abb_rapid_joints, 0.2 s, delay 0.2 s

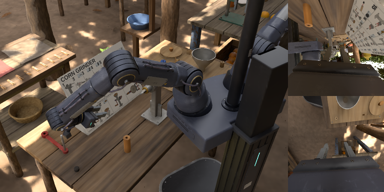R joints 78 40 94 85 120 -100 -100, 409 -441 1151, 0 0 -100, 94 33 0, 52. L joints 99 40 30 79 11 97 21, 205 513 1005, 30 -82 -48, 95 23 20, 28. Torso joints 597. Base. Camera -682 829 1856, 66 -39 -64, -52 -86 -1
T_ROB_R: MoveAbsJ [78.1,39.9,94.3,85.1,119.8,-100.3,-100.4], vmax, fine, tool0;
T_ROB_R: g_MoveTo 51.6;
T_ROB_L: MoveAbsJ [99.4,39.9,30.2,78.9,10.6,96.7,21.3], vmax, fine, tool0;
T_ROB_L: g_MoveTo 27.9;
Set_torso [597.5];
Set_base [0.0,0.0,0.0];

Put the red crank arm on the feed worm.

T_ROB_L: MoveAbsJ [88.1,39.0,21.5,70.8,8.8,89.9,48.5], vmax, fine, tool0;
Set_base [0.0,-0.3,0.0];
